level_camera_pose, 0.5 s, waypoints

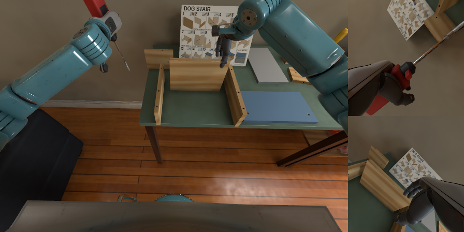R 174 317 470, 1 100 -1, 2 1 100, 55, tips 15 13 124, 21 82 125, 4 84 125. L -256 222 546, -68 16 72, -70 14 -70, 0, tips 10 -24 125, 20 -39 107, 6 -32 88. Base. Camera 1366, 0 83 56, 100 0 0
R544579367501600499502501600055t500500500i500500500m500500500 L436555387432516572430514430000t500500500i500500500m500500500 B500500500

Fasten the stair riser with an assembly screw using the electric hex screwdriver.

R532588386500600500504500600058t500497500i500502500m500499500 L445573390434524571432522430000t501478497i500506496m501507484
